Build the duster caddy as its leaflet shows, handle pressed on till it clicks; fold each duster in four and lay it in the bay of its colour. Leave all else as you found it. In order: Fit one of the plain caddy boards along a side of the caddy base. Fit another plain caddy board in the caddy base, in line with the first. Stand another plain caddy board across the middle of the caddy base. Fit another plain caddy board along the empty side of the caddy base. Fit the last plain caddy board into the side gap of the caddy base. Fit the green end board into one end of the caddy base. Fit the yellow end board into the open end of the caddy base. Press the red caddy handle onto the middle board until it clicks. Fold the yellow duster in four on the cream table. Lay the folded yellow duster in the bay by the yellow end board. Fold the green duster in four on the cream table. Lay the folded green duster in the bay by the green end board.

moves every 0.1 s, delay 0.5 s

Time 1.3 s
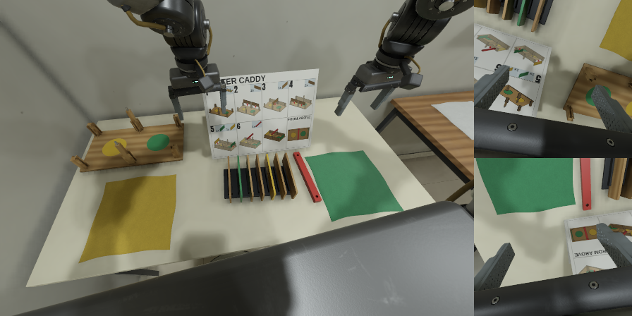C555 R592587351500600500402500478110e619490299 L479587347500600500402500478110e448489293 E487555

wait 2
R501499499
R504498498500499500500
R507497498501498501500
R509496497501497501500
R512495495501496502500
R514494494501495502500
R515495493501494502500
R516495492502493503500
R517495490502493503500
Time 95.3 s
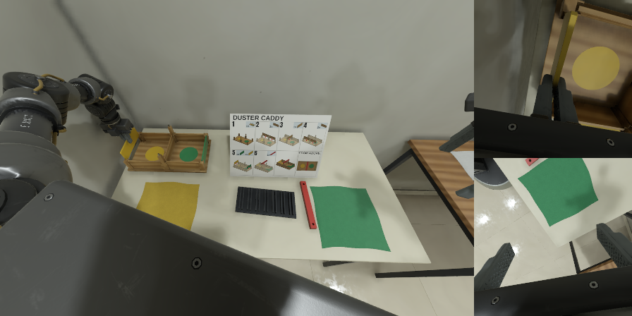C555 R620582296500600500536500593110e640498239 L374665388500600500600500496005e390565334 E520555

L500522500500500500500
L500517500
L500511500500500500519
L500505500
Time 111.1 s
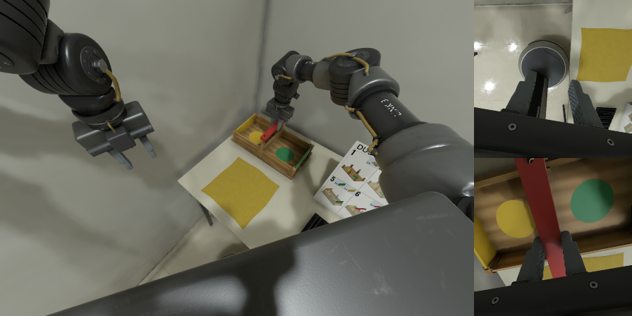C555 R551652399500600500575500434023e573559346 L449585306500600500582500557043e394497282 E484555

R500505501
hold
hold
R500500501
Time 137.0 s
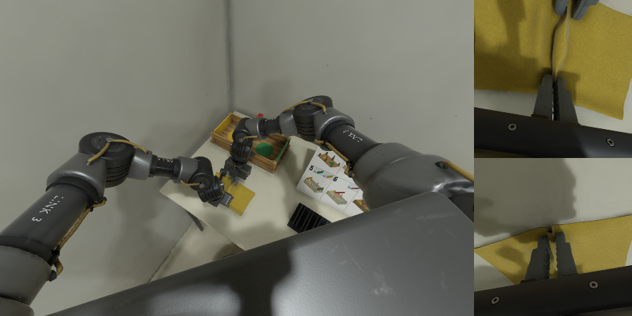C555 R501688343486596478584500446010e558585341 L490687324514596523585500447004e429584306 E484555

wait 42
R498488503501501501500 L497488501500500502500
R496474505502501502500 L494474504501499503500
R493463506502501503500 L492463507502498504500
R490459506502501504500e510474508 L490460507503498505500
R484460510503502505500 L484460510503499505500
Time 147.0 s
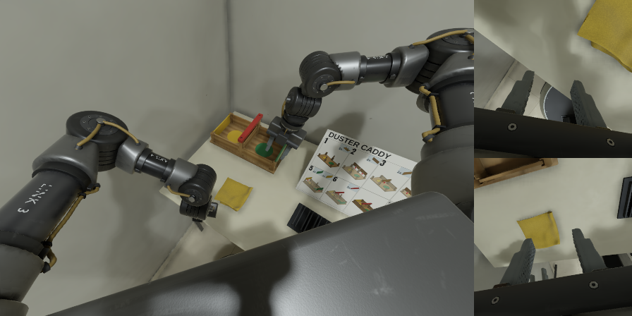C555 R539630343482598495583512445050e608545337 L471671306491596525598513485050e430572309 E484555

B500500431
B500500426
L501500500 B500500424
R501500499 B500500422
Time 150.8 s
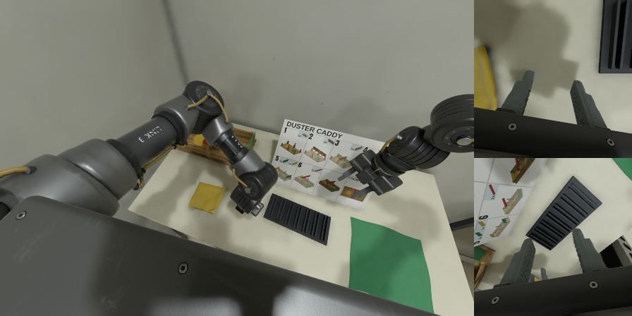C555 R594626309484599504543511410050e648541266 L510673313505597525579512440050e474573338 E515555

R519473497499500496500e494474489 L474508510498492497500
R512485498499500497500 L486504505499496499500
hold
L501500500
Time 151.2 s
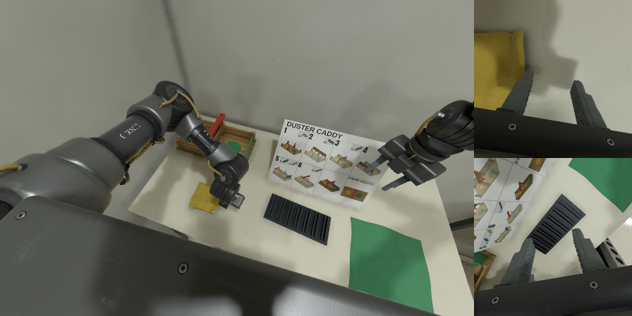C555 R605610307493600502544505410050e648525261 L495678319505597522589505454050e457576342 E515555

hold
hold
hold
hold
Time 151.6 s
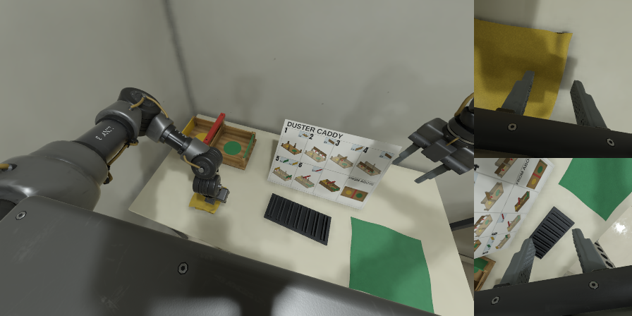C555 R614598305499600500544500410050e646513256 L484681323507598519594500466050e437580342 E515555

R499499499
hold
R500500500
hold
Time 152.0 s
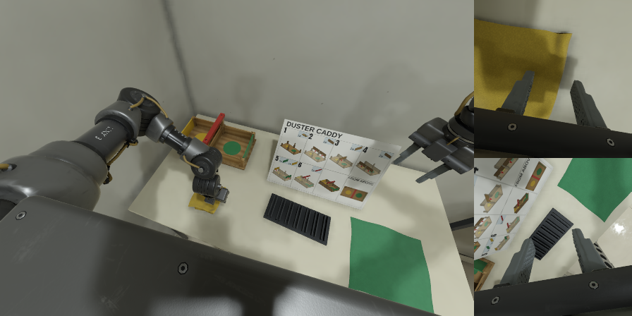C555 R614598305500600499544500410050e645513256 L483681323506598519594501466050e436580342 E515555

hold
L501508502
L503516503
L503517502500501499500
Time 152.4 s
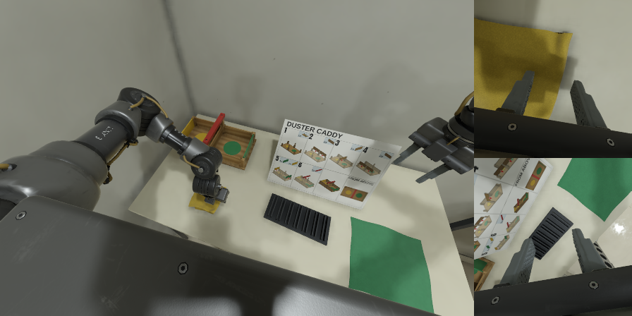C555 R614598305500600499544500410050e645513256 L483681323506598519594501466050e436580342 E515555

L501513501
L497508501
L494503500500500500488
L493503500
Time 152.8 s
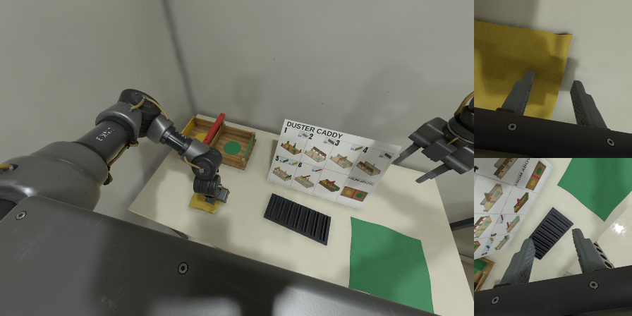C555 R614598305500600499544500410050e645513256 L484685324506598519594501466050e436582341 E515555

L492503501500500500475
L492503501
L494503500499499499490
L493503500499499499490
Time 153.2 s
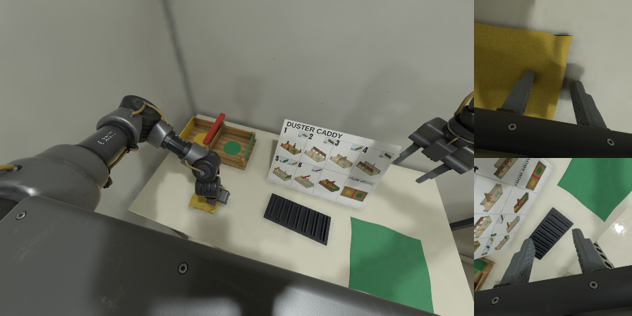C555 R614598305500600500544500410050e645513256 L484688324507598519594500465049e435585341 E515555

L493503500500500500490
L495503500500500500492
L497503500500500500495
L499503500
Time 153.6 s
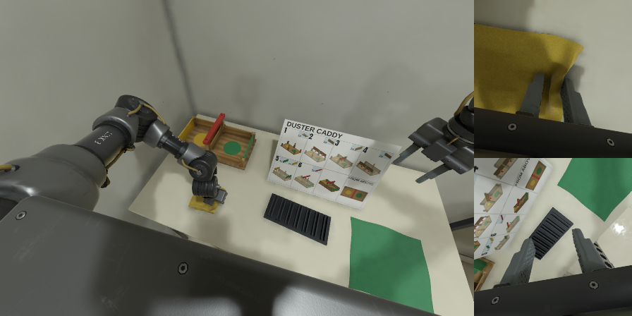C555 R614598305500600499544500410050e646513256 L481688325507598519594500465020e432584340 E515555

hold
hold
hold
hold
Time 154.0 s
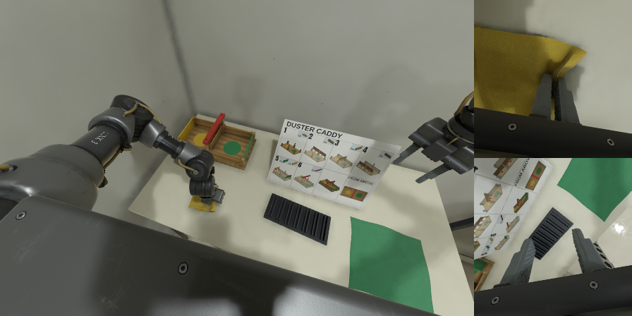C555 R614598305500600500544500410050e645513256 L479688325507598519594500465004e430584340 E515555

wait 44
L502503499498500500513
L505503498497500501526
L507502497497500501500
L507502496496500501536
L507503497496500501500
L506503498496500501518
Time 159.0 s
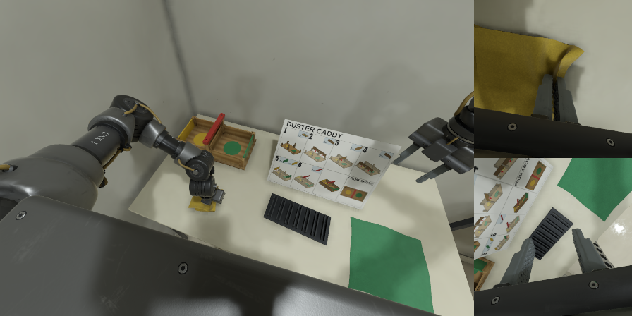C555 R614598305500600500544500410050e645513256 L479688325507598519594500465004e430584340 E515555

L506502498497500501500
L505503498497500502500
L504503498499499503500
L502504499501499504489
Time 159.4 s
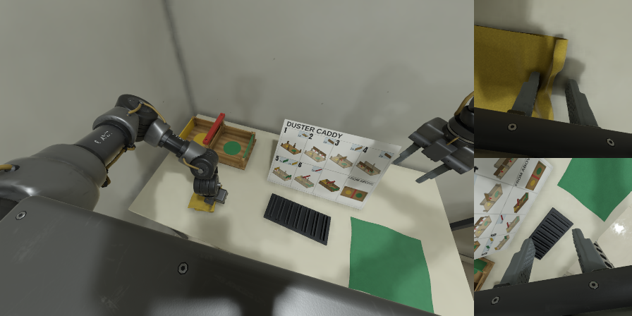C555 R614598305500600499544500410050e645513256 L482688323505599514594500465042e433584341 E515555

L499504500501500503500
L496504501501500501478
L492504503501499502500
L492504503500499502488
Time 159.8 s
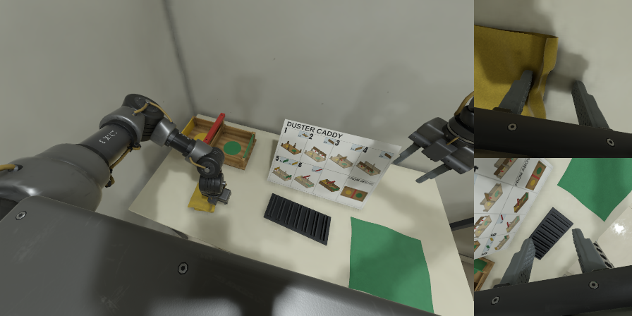C555 R614598305500600499544500410050e646513256 L484688323501599510594503465054e439584341 E515555

L492504503501500502500
L493504503501500502489
L492504503501499504500
L493505502502499505494
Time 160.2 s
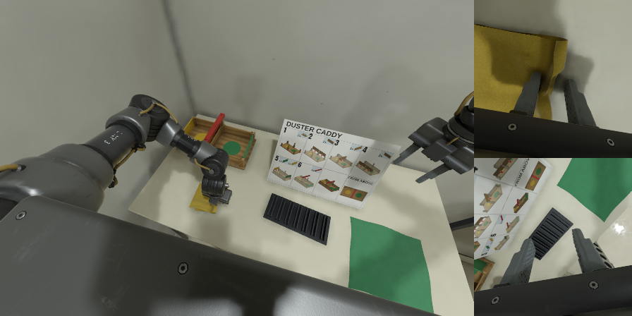C554 R613598305500600500544500410050e645513257 L483688323498599512594507466031e441584341 E515555

L494505502502500504494
L494505502
hold
hold
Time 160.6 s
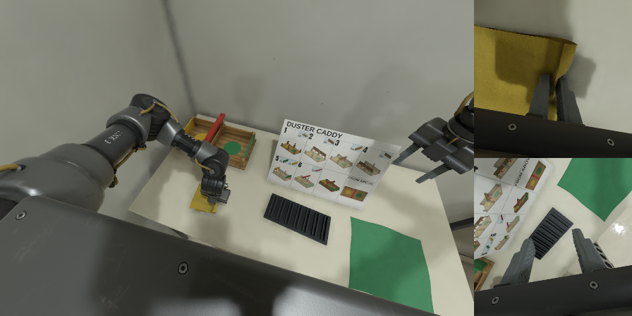C555 R614598305500600500544500410050e645513256 L481688324494599513593510466011e442584341 E515555

L497505501500500500490
hold
hold
hold
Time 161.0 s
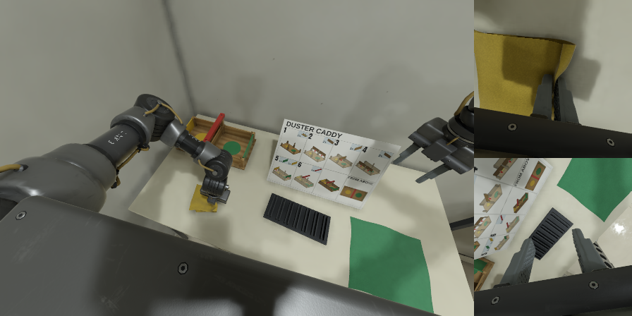C554 R613598305500600500544500410050e645513256 L479688325490598515593515467005e444584341 E515555

hold
L495492502e498491503
L492478503
L492469503
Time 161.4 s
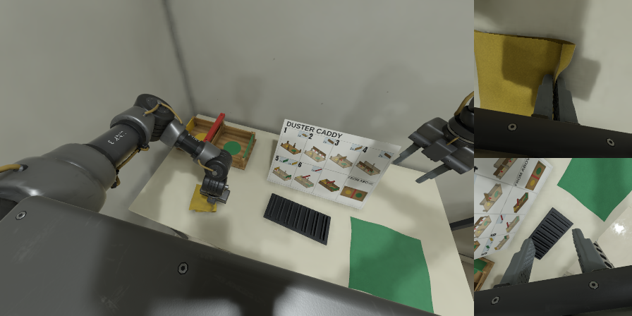C554 R614598305500600500544500410050e645513257 L479688325489598515593515467004e444584341 E515555

L491463503499500499500
L490460503499500498500
L487459504499500496500
L485459505499500494500
L485461506498501493500e457465499
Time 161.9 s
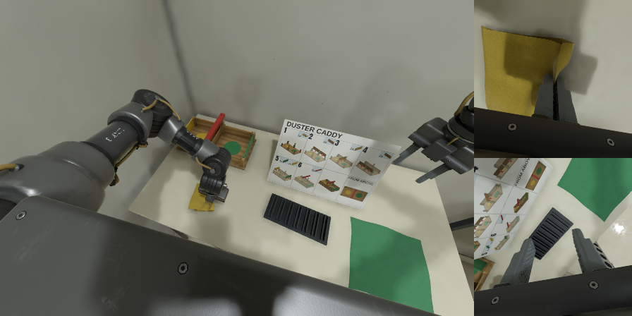C555 R614598305500600499544500410050e645513256 L477682325490598515593515467003e442578343 E515555

L486465505498501493500
L489472503498501495500
L494484502499501497500
L499495501
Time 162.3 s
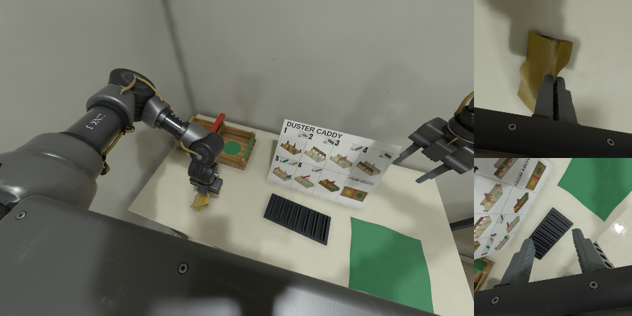C555 R614598305500600499544500410050e645513256 L472665327494599514594510466003e430564346 E515555

hold
hold
hold
hold
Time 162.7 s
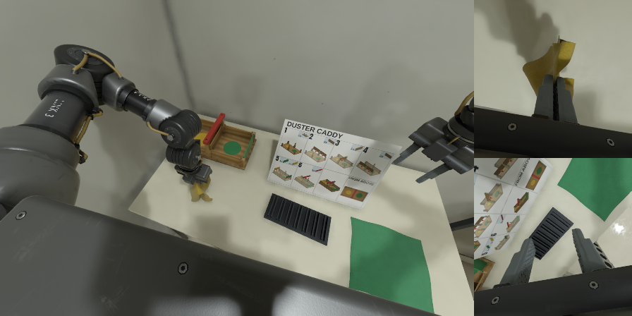C555 R614598305500600499544500410050e646513256 L468652328503599512594502465003e418555344 E515555

hold
hold
L500501500
hold
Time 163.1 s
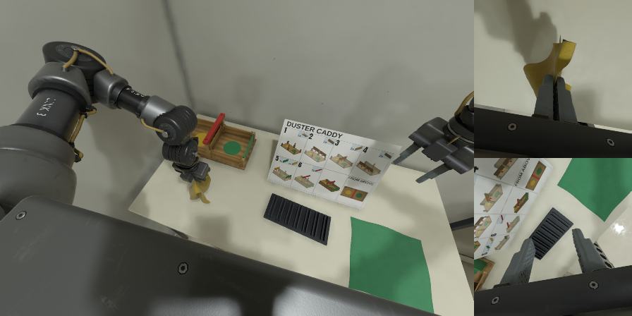C555 R614598305500600499544500410050e645513256 L467651329504599512594501465003e416554343 E515555

hold
hold
hold
hold
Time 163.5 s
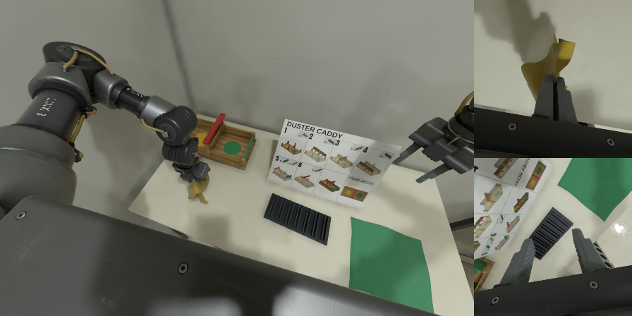C555 R614598305500600499544500410050e646513256 L467651329504599512594501465003e416554343 E515555

hold
hold
hold
hold
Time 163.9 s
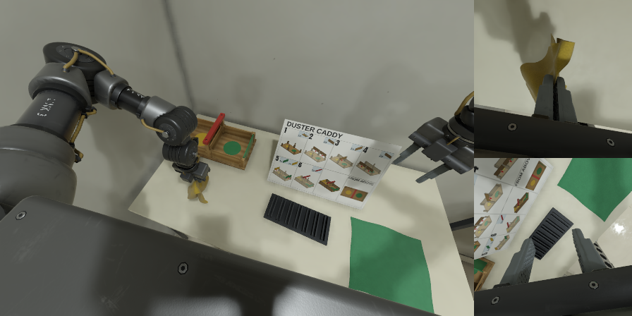C555 R614598305500600499544500410050e645513256 L467651329504599512594501465003e416554343 E515555

hold
hold
hold
hold
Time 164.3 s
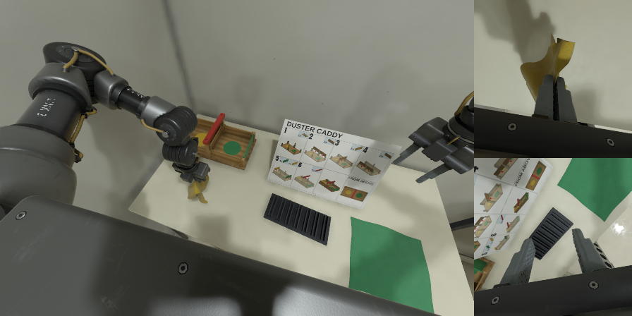C555 R614598305500600499544500410050e645513256 L467651329504599512594501465003e416554343 E515555

L493495512501499503500
L485490526502499506500
L480487535503499508500
L479487538503499508500
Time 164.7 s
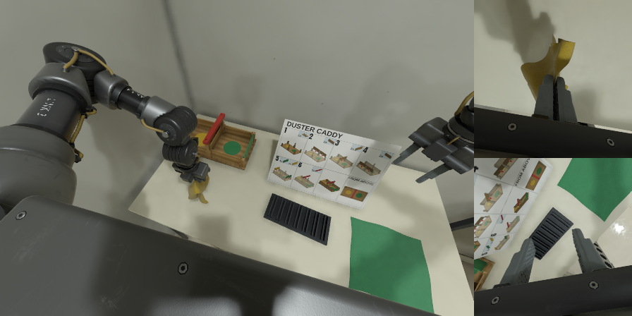C555 R614598305500600499544500410050e645513256 L467651329504599512594501465003e416554343 E515555

L478486539503499509500
L478487540504498509500e502483500
L480489540504499508500
L481490541504499508500
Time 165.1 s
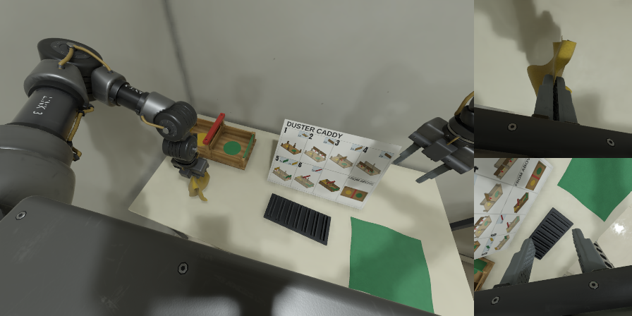C555 R614598305500600499544500410050e645513256 L463648336498599514594507466003e414550343 E515555

L482492543503499507500
L483494544503499506500
L484497543504499505500
L484498544504500505500
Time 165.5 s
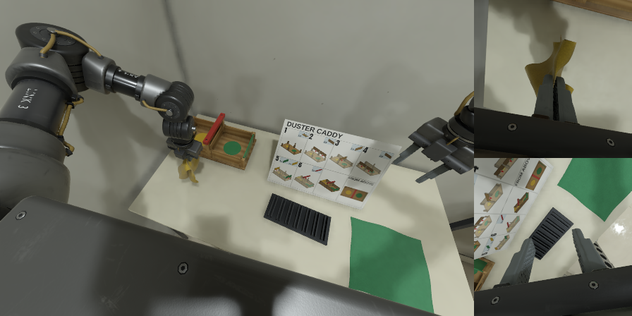C555 R614598305500600499544500410050e646513256 L454644353486597518593520468003e413544342 E515555

L485498544504500505500
L485498544504499505500
R500500500 L484499542504499505500
L482500541504500504500
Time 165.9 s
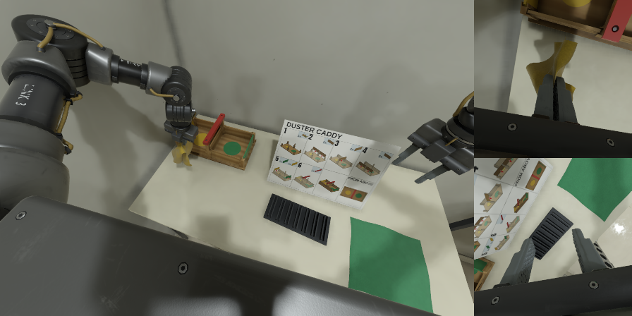C555 R614599305500600499544500410050e646513256 L446641372476595521591530471003e415543343 E515555

L481501540504500503500
L481501538504500502500
L480501536504500502500e508516503
Re500501499 L479502536504500502500e508521502
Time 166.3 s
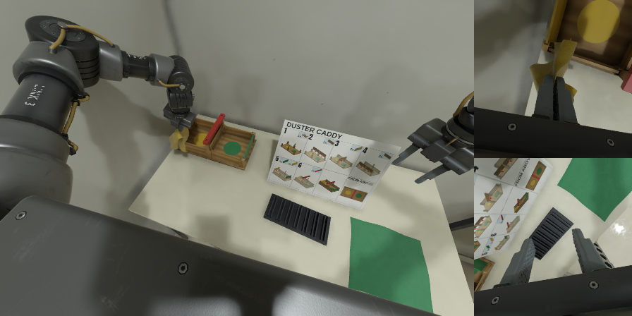C555 R614599305500600500544500410050e646513256 L440640390469592525589537473003e420544344 E515555

L479504534504499502500e513520502
L481508532e518525501
L487518522502500501500
L494527511
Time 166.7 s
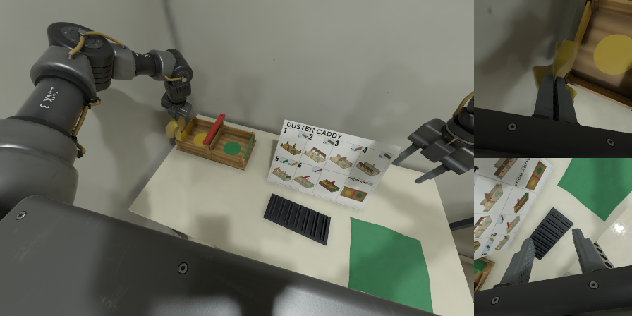C555 R614599305500600500544500410050e646513256 L432640408466589530587542475003e424549345 E515555

L500529504501501500500
L505528500500501497500
L512520496499502493500
L518511493497502491500
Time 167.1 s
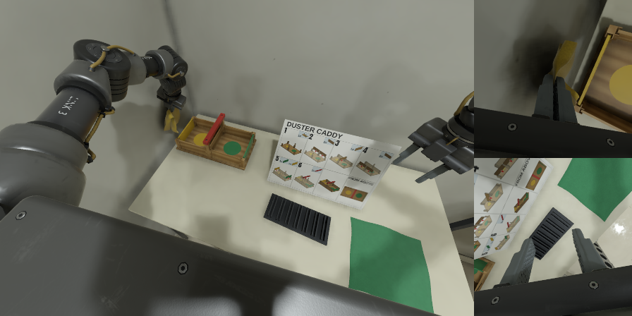C555 R614598305500600500544500410050e646513256 L424641420464587532587544478003e430556346 E515555

L521507493496502489500
L522507492496503488500
L522507492496503488500
L522508492496503489500
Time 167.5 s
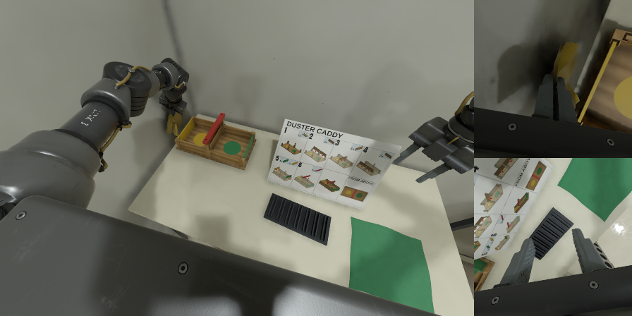C555 R614598305500600499544500410050e645512256 L424654423466588533588542477003e435567345 E515555

L523510491496502489500
L524511491496502489500
L524513491496503489500
L526514490496503489500
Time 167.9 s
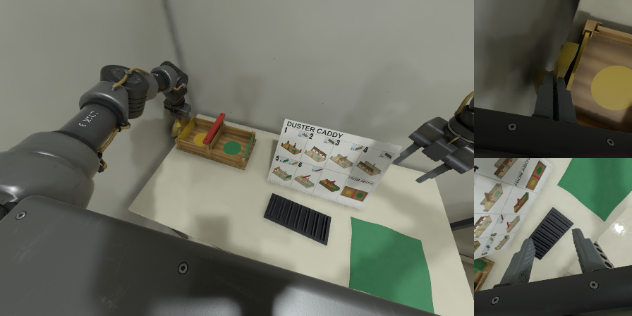C555 R614598305500600499544500410050e645512256 L433657420482594529592526472003e432567345 E515555

L526515490496502489500
L525515491496502489500
L524517491496503490500
L522518492496503490500
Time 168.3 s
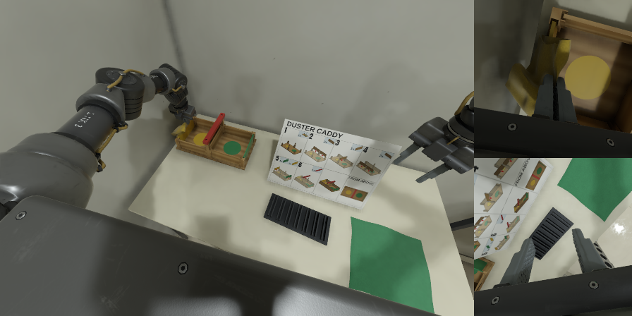C555 R614598305500600499544500410050e645512256 L443662416498597523594509467003e432570345 E515555

L518520493497502491500
L514521495498501493500
L512520496498501494500
L511518497498501494517
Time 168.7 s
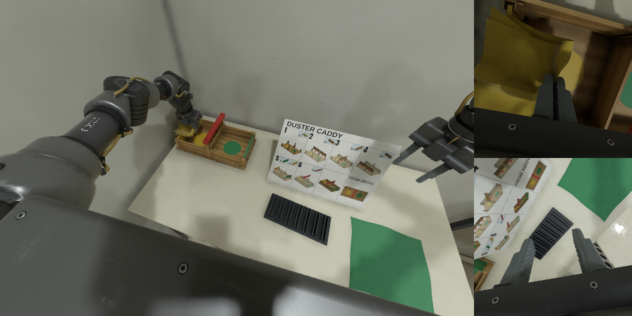C555 R614598305500600499544500410050e645512256 L454668412515597517593492464003e435575344 E515555

L506511498
L502504499
hold
R499500501 L499499500
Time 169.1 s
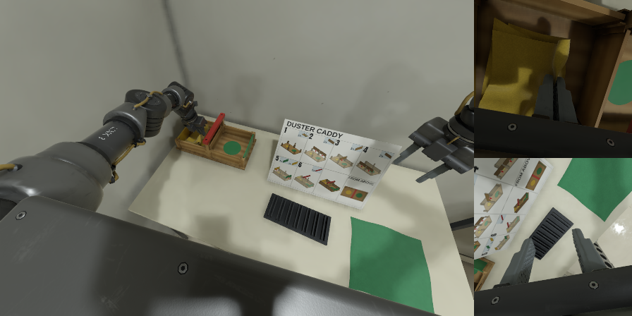C555 R614598305500600499544500410050e645512256 L461677409526596512590480462003e445585340 E515555

R495503506 L495489499e481482507
R489507511500499499500 L492478498e463468512
R484509515501499498500 L490470498e455464510
R481509518501499498497 L490467496500501500507e458468506
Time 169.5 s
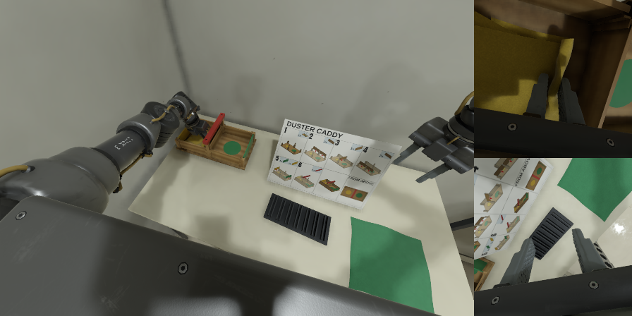C555 R614598305500600499544500410050e645512256 L463681408530595510589476462020e447589339 E515555

R480510520501500499497 L492462497e465469503
R480512521501500499500 L497458497500500500517e471469503
R480513522502499498500 L502453496499501500500
R480512522 L507450493499502500506
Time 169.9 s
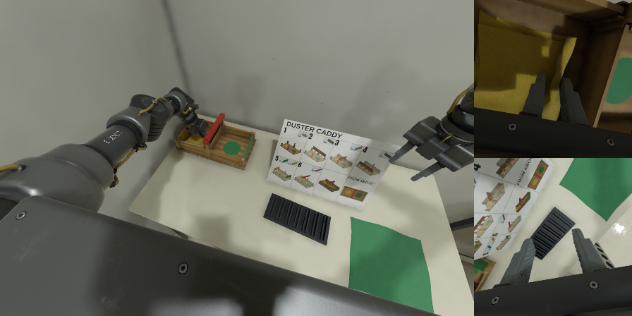C555 R610600309501600499545499411050e642513262 L461675408530595511589476462020e434579343 E515555

R479512522501499498500 L516454486500504501500
R479512522501499498500 L524463478501506502500
R478512522502499498500 L532473472502508502500
R479512522 L536483468502509503500
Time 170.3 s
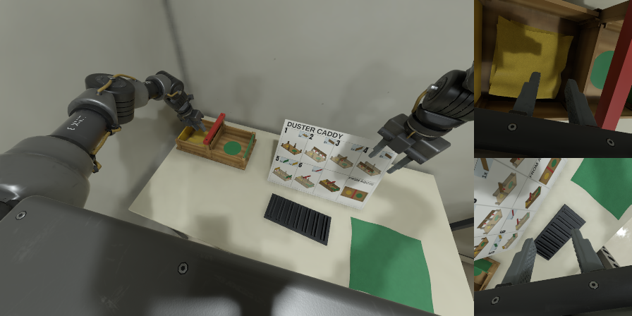C555 R602605317503600501545499411047e635514274 L459659407530595511589476461037e421565344 E515555

R480513522501499498500 L540489466502510503500
R480513523501499498497e473506522 L541492465503510503500
R480512522502500498500 L540493465503510502500
R479511522502500498500 L539493465503510502500
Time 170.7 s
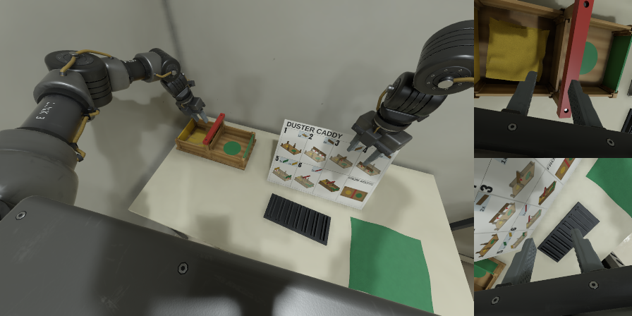C555 R594610326506600502546499411047e628517283 L465642401529595511587478456043e415556343 E515555

R478512522 L540492465503510502500e522491506
R479512522501499499500 L541492465503510502500
R483511519502499498500 L540492466503510502500
R485510516 L538493467503509502500
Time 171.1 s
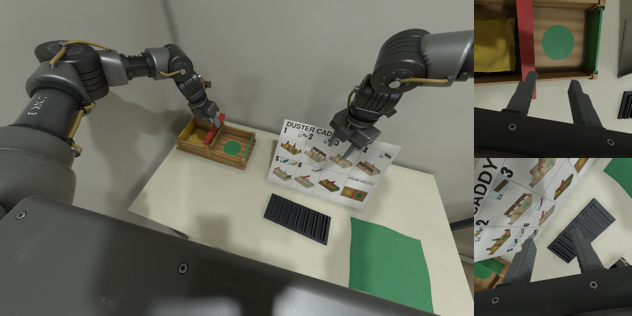C555 R584616337509600504547499412044e614521295 L483636385526596511580485442043e417552344 E515555

R487508513501499499500 L531494473502507501500
R489506511 L523496479502506501500
R494503506 L511498490
L504499496
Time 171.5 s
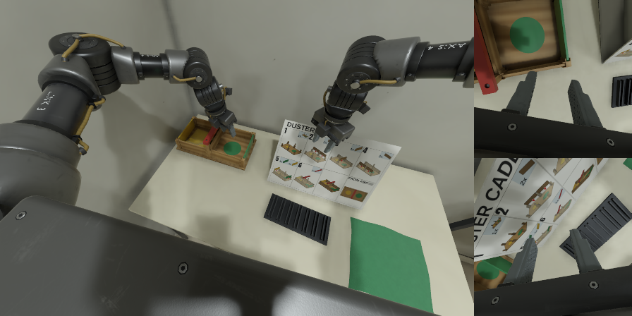C555 R575621347511599505548499412044e603526302 L501633370525596512571490430043e429549346 E515555

hold
R499499500
hold
hold
